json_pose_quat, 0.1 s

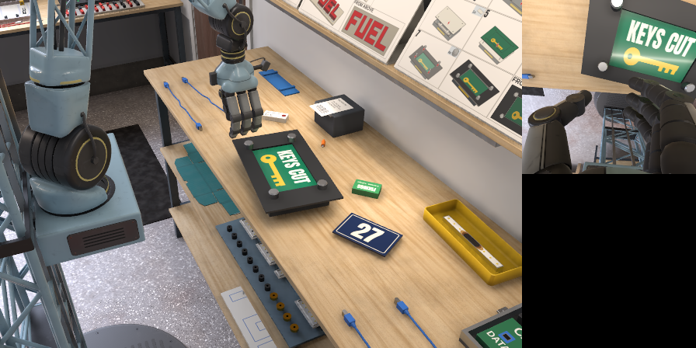R 490 186 159, 1 1 -100, 9 -100 -1, 60, tips 0 -42 176, 30 41 178, 0 41 178, -30 40 178. Camera 98 -1019 869, 29 77 -57, 93 -37 -2
{"arm": {"position": [0.490, 0.186, 0.159], "rotation": [0.004, -0.999, -0.045, -0.006], "gripper": 0.060, "thumb": [0.000, -0.042, 0.176], "index": [0.030, 0.041, 0.178], "middle": [0.000, 0.041, 0.178], "ring": [-0.030, 0.040, 0.178]}}

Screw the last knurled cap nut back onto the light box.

{"arm": {"position": [0.436, 0.184, 0.171], "rotation": [0.000, -0.989, -0.150, -0.001]}}
